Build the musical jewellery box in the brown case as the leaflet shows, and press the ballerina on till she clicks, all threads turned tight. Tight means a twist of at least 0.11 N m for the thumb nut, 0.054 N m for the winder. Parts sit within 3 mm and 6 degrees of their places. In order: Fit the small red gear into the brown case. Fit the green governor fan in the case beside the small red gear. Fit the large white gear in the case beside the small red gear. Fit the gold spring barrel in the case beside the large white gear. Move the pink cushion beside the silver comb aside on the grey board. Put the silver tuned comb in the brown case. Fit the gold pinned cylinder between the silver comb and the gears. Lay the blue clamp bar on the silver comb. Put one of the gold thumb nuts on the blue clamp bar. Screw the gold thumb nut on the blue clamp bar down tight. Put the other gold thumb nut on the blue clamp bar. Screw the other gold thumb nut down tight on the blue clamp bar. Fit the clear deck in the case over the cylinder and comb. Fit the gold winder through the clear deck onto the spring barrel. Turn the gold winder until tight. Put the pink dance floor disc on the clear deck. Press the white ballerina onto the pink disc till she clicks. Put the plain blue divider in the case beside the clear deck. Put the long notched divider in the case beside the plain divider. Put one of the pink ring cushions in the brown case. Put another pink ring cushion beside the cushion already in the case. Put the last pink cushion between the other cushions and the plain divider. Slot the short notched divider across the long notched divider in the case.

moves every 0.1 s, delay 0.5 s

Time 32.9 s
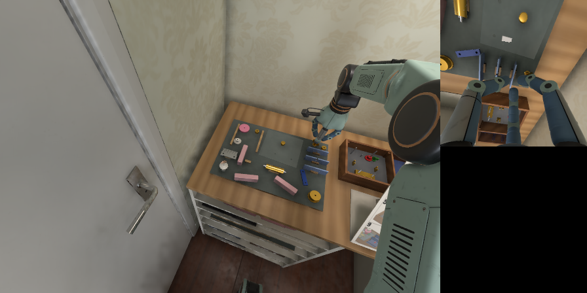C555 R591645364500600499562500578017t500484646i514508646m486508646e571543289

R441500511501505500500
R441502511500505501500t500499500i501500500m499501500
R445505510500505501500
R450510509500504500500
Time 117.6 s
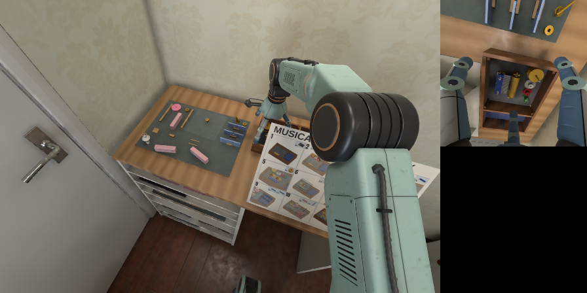C555 R549649379500600500562500578142t500418646i571541647m429541647e551554298

B501525500
B501528500
B501530500
B502532500
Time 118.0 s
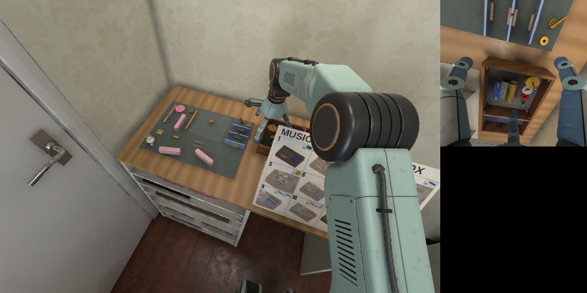C555 R549649379500600500562500578142t500418646i571541647m429541647e551554298

B502534500
B502535500
B502536500
B502538500
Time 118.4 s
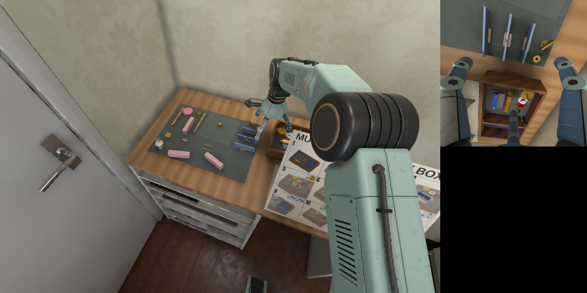C555 R549649379500600500562500578142t500418646i571541647m429541647e553554298

B502539499
B502539499
B502539500
B502539500
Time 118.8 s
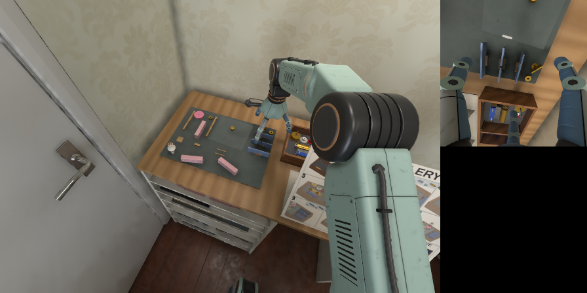C555 R550649379500600500562500578142t500418646i571541647m429541647e553553297

B502538500
B502538500
B501537500
B501535500
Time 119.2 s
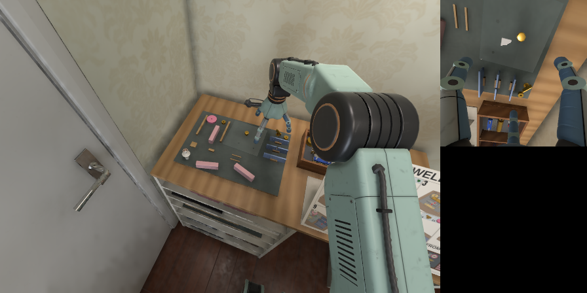C555 R549649379500600500562500578142t500418646i571541647m429541647e551554298

B502533500
B502532500
B502530500
B501527500
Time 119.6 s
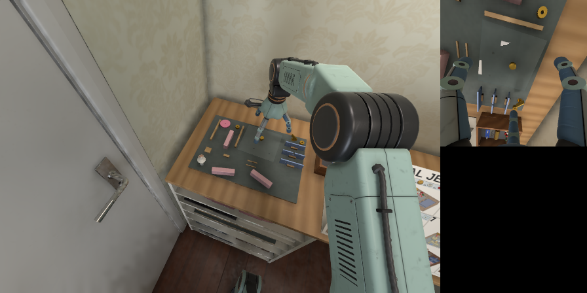C555 R549649379500600500562500578142t500418646i571541647m429541647e553554297

B501524500
B501521500
B501519500
B501516500
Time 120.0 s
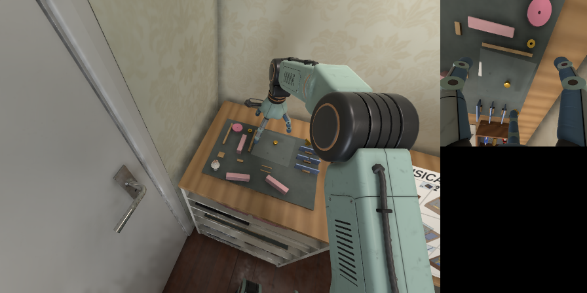C555 R550649379500600500562500578142t500418646i571541647m429541647e552553298

B501512500
B500509500
B500505500
hold
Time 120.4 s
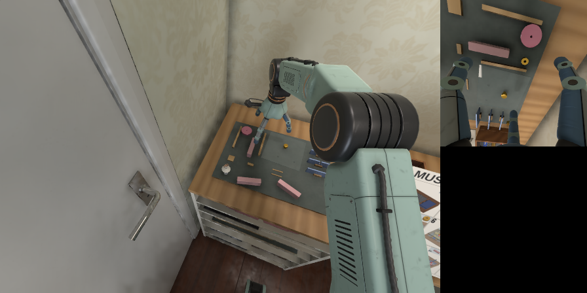C555 R550649379500600500562500578142t500418646i571541647m429541647e551553298

hold
Rt500501500i499500500m501499500
R502499501
R503499501500501500500t500502500i499499500m502499500
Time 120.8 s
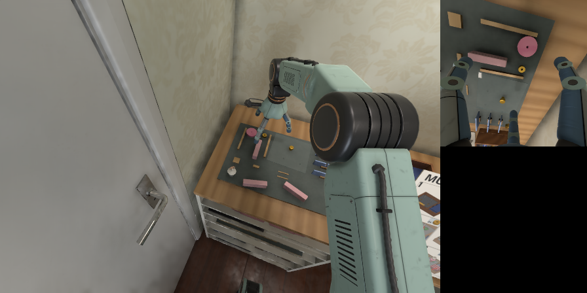C555 R549649379500600500562500578142t500418646i571541647m429541647e552554298

R507500499500502500500t500505502i495497502m505497502
R511500497500503500500t500505500i497498500m503498500
R514500497500504500500i497498500m503498500
R515500497500505500500t500502499m502499499
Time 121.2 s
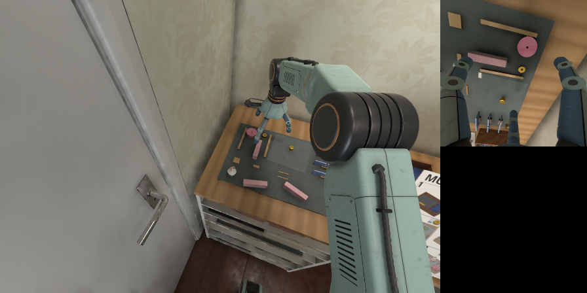C555 R549649379500600500562500578142t500419646i570541647m430541647e551554298

R516500496500505500500t500503500i498499499m502499499
R516500496500505500500t500503500i497499499m503499499
R516500496500505500500t500503500i497498499m503498499
R516500496500505500500t500503500i497498500m504498500
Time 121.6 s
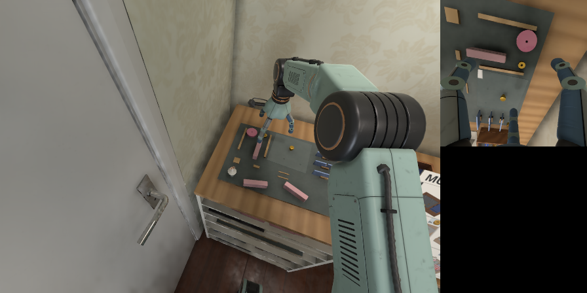C555 R553648378500600500565500576137t500424647i566538648m434538648e553553298

R516500496500505500500t500503500i496497500m504497500
R516500496500505500500t500508500i496497500m505497500
R517500496500505500500t500499500i496498500
R516500496500505500500t500495500i496498500m505498500
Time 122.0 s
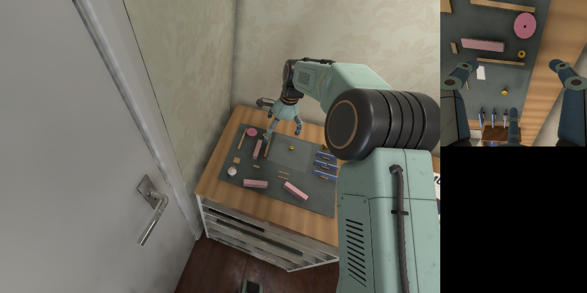C555 R561648376500600500572500570129t500428647i563537647m438536647e557551297

R516500496500505500500i496498500m505497500
R516500496500505500500i496498500m505497500
R516500496500505500500i496498500m505497500
R516500496500505500500i496497500m505497500
